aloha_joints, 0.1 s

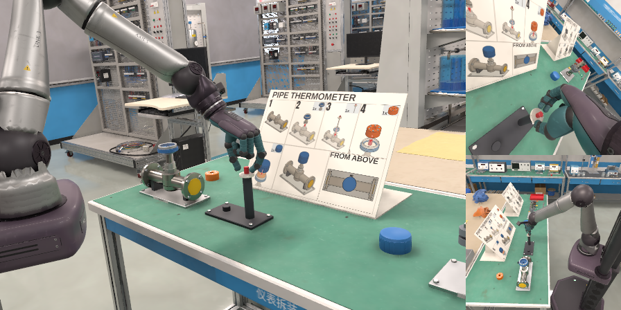R joints -56 27 -51 113 -20 27 70, 518 27 938, 0 0 -100, 75 -67 0, 24, tips 15 27 124, 23 66 125, 6 66 125, -10 40 66, -21 39 59. Torso joints 632. Base. Camera 190 -858 1214, 31 92 -26, 94 -34 -8
[-0.982, 0.472, -0.892, 1.975, -0.342, 0.477, 1.226, 0.25, 0.015, 0.027, 0.124, 0.023, 0.066, 0.125, 0.006, 0.066, 0.125, -0.010, 0.040, 0.066, -0.021, 0.039, 0.059, 0.632, 0.000, 0.000, 0.000]

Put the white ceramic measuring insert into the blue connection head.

[-0.977, 0.482, -0.888, 1.979, -0.338, 0.463, 1.230, 0.25, 0.015, 0.027, 0.124, 0.023, 0.067, 0.125, 0.006, 0.066, 0.125, -0.010, 0.040, 0.066, -0.021, 0.039, 0.060, 0.632, 0.000, 0.000, 0.000]
